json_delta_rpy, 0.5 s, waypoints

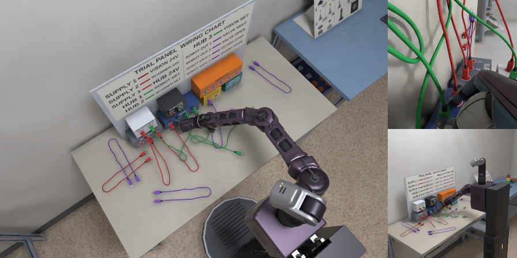R 654 -4 46, 74 1 -67, -3 100 -1, 4, tips 15 26 104, 15 48 106, 5 38 52, -8 36 47, -18 35 43. Base. Camera 153 259 1322, 32 -22 -92, -58 -81 -1

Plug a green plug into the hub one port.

{"arm": {"position": {"x": 16.9, "y": -1.0, "z": -0.1}, "rotation": {"roll": -4.2, "pitch": -0.1, "yaw": 3.8}, "grip": 0.00, "thumb": {"thumb_x": 1.0, "thumb_y": 24.1, "thumb_z": -10.0}, "index": {"index_x": 3.6, "index_y": -23.5, "index_z": -12.0}, "middle": {"middle_x": 0.0, "middle_y": 0.1, "middle_z": -0.2}, "ring": {"ring_x": -0.2, "ring_y": -0.7, "ring_z": 0.4}, "little": {"little_x": 0.3, "little_y": 0.0, "little_z": 0.1}}, "base": {"forward": 0.2, "left": 0.1, "turn_left": 0.0}}
